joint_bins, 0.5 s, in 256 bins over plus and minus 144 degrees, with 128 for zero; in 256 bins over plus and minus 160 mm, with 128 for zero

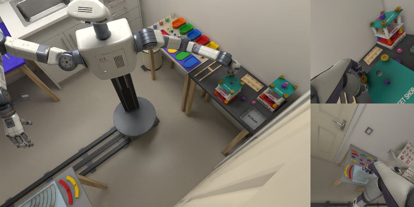R joints 41 123 -40 119 109 -46 8, 391 -487 405, 0 0 -100, 100 0 0, 96, tips 15 -12 123, 21 106 124, 4 106 125, -13 107 122, -28 104 102. L joints -25 47 49 95 17 -90 65, 262 749 165, 1 1 -100, 12 -99 -1, 24, tips 15 -27 125, 23 -66 126, 6 -67 125, -10 -40 66, -21 -39 60. Torso joints 788. Base. Camera 891 60 1276, -46 9 -88, 30 95 -6

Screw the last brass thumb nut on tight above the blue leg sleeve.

128 128 128 128 128 128 128 255 128 128 128 128 128 128 128 128 128 128 128 128 128 128 128 125 127 131 129 132 134 119 13 128 126 128 128 130 127 128 133 128 128 128 128 128 128 128 128 128 128 128
